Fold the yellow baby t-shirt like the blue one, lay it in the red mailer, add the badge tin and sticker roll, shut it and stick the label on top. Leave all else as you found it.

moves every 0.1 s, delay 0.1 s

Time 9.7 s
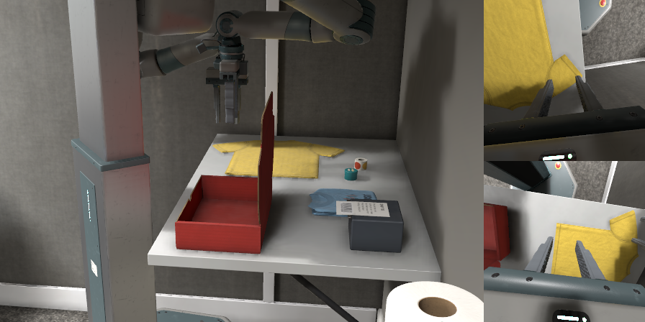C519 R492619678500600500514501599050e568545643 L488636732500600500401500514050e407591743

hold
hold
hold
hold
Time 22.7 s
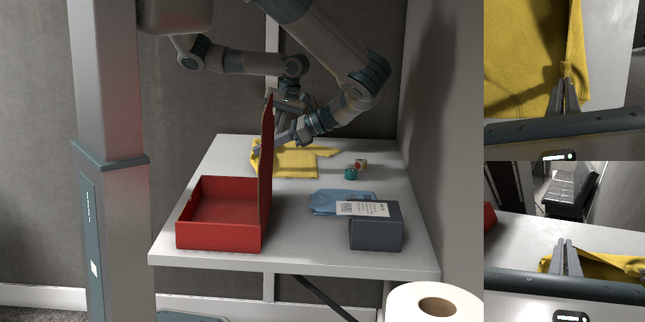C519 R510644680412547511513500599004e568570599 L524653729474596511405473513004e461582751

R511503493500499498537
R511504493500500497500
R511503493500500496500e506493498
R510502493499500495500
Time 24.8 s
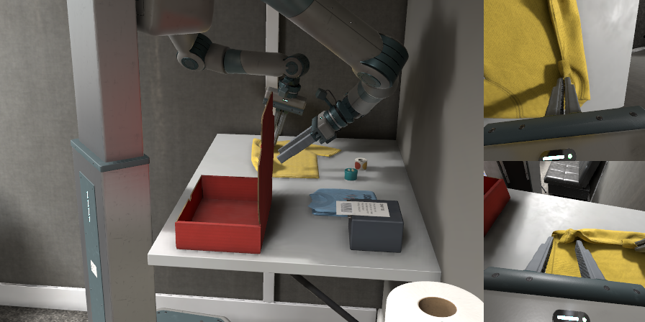C519 R527645674422562510513500599050e575561593 L524653729474596511405473513004e461582751

R506498499494506493500
R505497499492509492500
R504496499490511491500
R504495499490512490500
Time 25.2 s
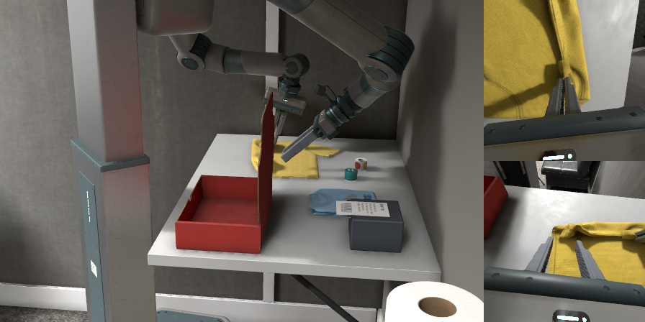C519 R530645674429570510521506598050e579555592 L524653729474596511405473513004e461582751

R504494500489513490500
R504493500489513490500
R504493499489513490500
R504493499488513490500e510479509
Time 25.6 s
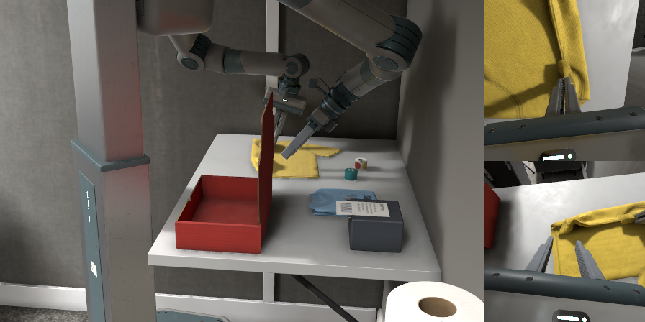C519 R532643674439578511535515593050e582550592 L524653729474596511405473513004e461582751

R504493499488514490500e510479513
R503494499488514490490
R503496499488514490500
R502497499489515490500
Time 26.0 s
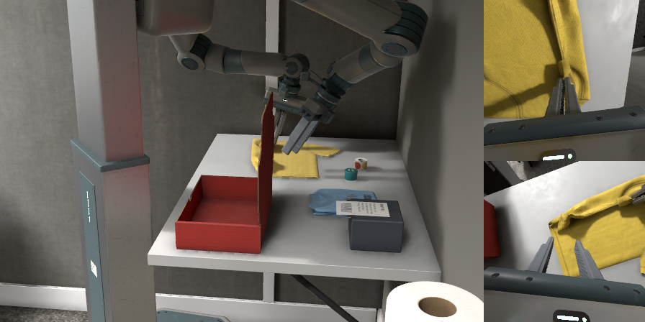C519 R534641673452587508554522581040e586542596 L524653729474596511405473513004e461582751

R501498499491517490500
R500498499492519491500
R500498500493521491500
R499499500494521492500
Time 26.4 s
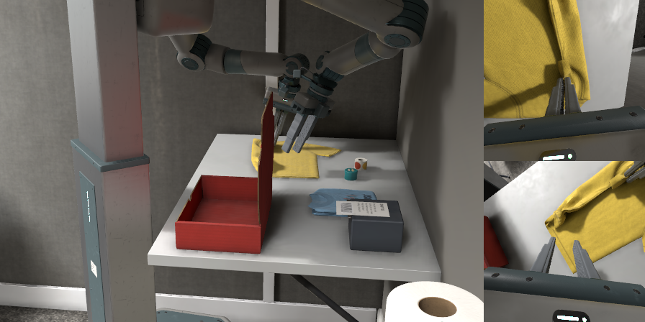C519 R534640673463593506570524567040e587539598 L524653729474596511405473513004e461582751

R498499501495521492500
R497499500495520492500
R496499501495520492500
R495499500495519492500
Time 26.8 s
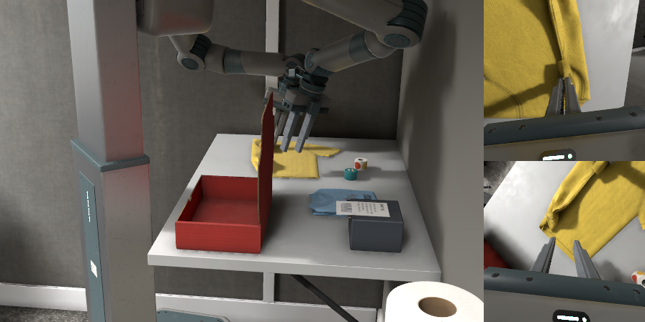C519 R534640674474596508587520546040e587540599 L524653729474596511405473513004e461582751

R495499500495518493500e496505512
R495499500495518493500
R495499500495517493500
R494499500495516494500
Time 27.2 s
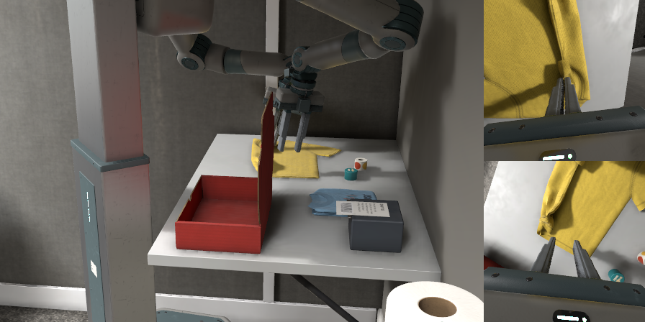C519 R533640674484599507596514524040e585542603 L524653729474596511405473513004e461582751

R495499500496515494500
R494499500496514494500
R494500499497513494500
R494500499497512495500
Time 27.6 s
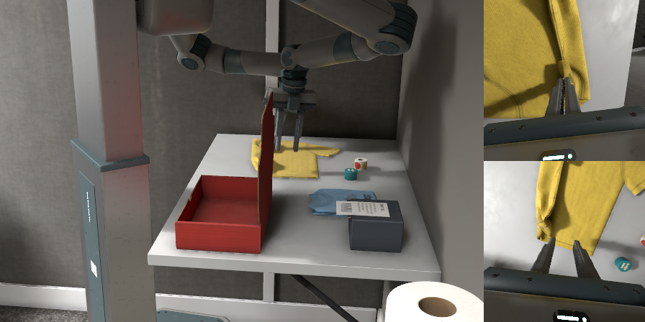C519 R531640674494600503600506502040e582546608 L524653729474596511405473513004e461582751

R495499499497511496500
R496499499497509496500
R497499499498506497500
hold
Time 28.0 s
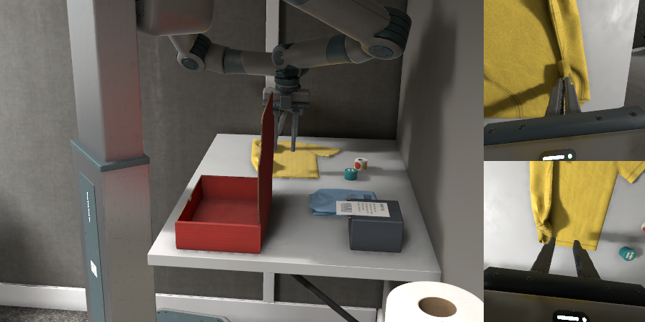C519 R530640674499600500599501490040e581548610 L524653729474596511405473513004e461582751

hold
hold
R495500500500500500520
R490501502
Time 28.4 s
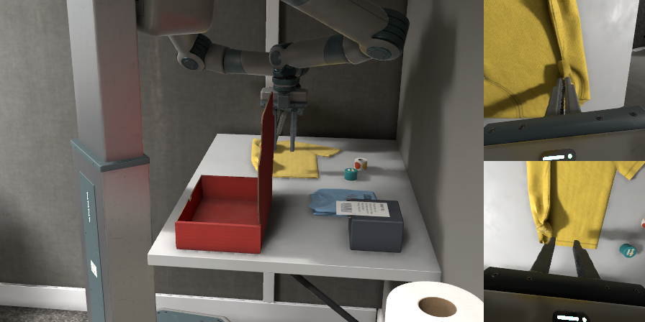C519 R529640674500600499599500488042e580549611 L524653729474596511405473513004e461582751

R485502503
R483503504
R481503505
R480504505501500500500
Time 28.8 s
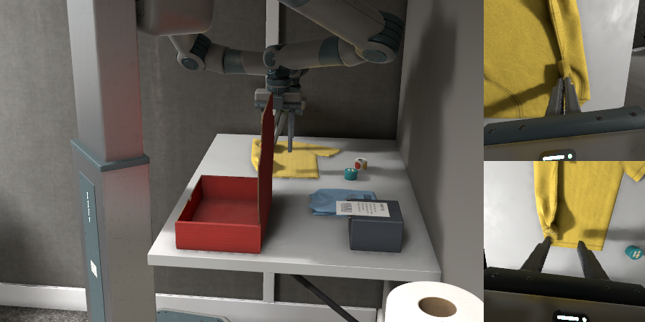C519 R524641675500600499599500488060e579551614 L524653729474596511405473513004e461582751

R480504505e492507512
R480503505
R483502504
R486502503
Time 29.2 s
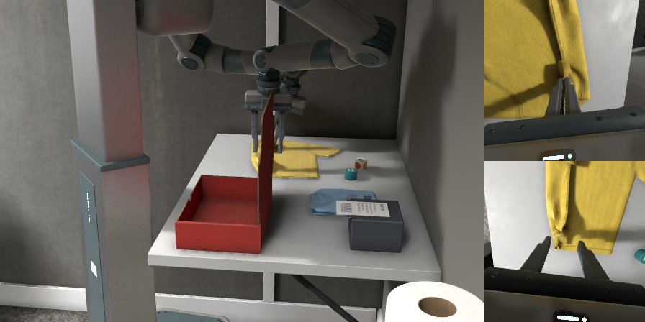C519 R518642677500600500599500488060e575554618 L524653729474596511405473513004e461582751

R491501502
hold
hold
R499499499
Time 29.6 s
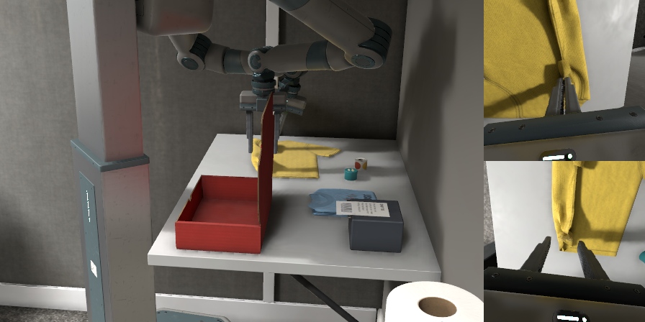C519 R515643678500600500599500488060e573555621 L524653729474596511405473513004e461582751

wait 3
R499503500
R499507502
R499512504
R499514505
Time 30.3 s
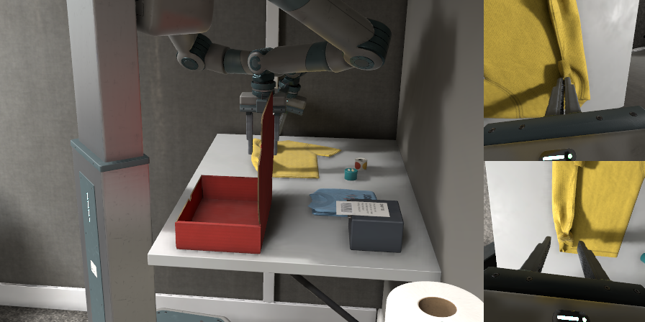C519 R515645679500600500599500488060e573556621 L524653729474596511405473513004e461582751

R499515505
R499514505
R500513504
R500511503
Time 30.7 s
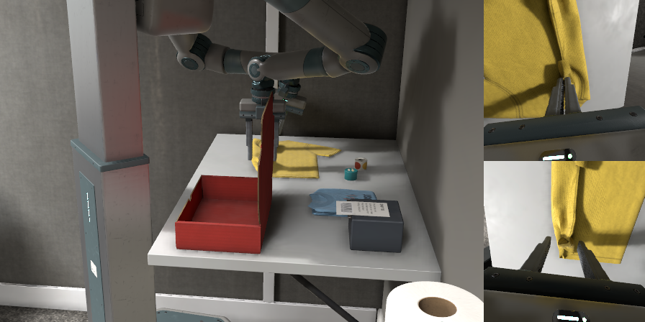C519 R514651681500600500599500488060e570559622 L524653729474596511405473513004e461582751

R500507502
hold
hold
R499499499500500500470
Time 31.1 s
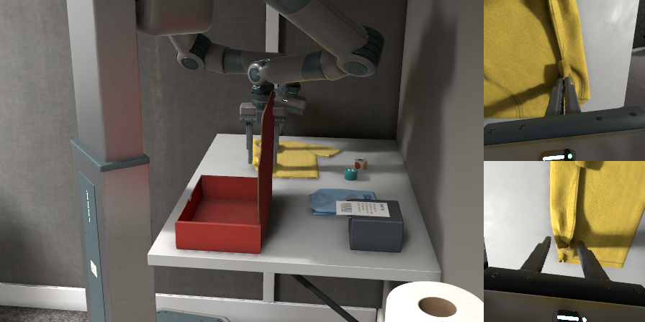C519 R515653682500600500599500488060e570560622 L524653729474596511405473513004e461582751

hold
hold
hold
R500499500500500500490
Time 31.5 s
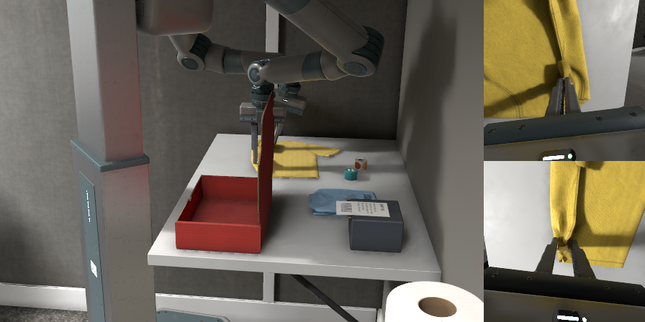C519 R514653681500600500599500488030e570560622 L524653729474596511405473513004e461582751

R500499499500500500490
R500499499500500500490
R499499499500500500490
R499499499500500500495
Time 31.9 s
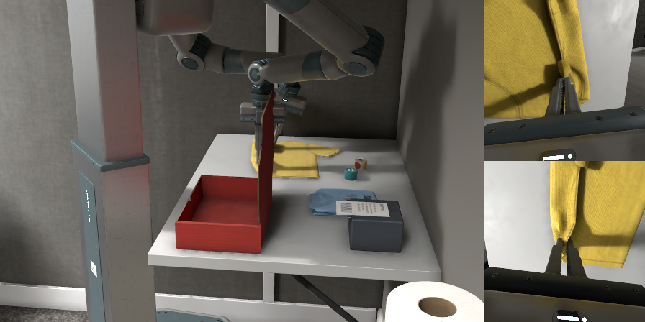C519 R515652681500600500599500488009e570560622 L524653729474596511405473513004e461582751

R499499500500500500495
hold
hold
hold
R500500499500500500490
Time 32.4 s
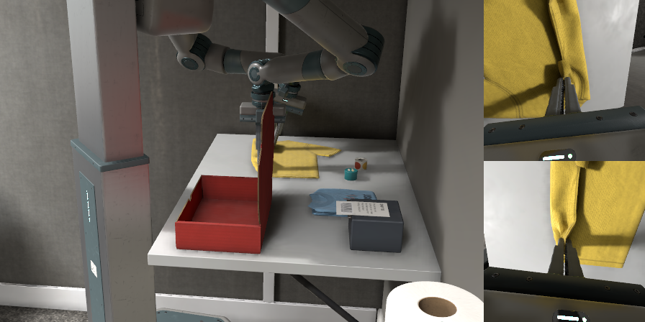C519 R514652682500600500599500487003e569560622 L524653729474596511405473513004e461582751

hold
hold
R499499499
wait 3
R499494498501500499500
R498490497
R497485497500500498500
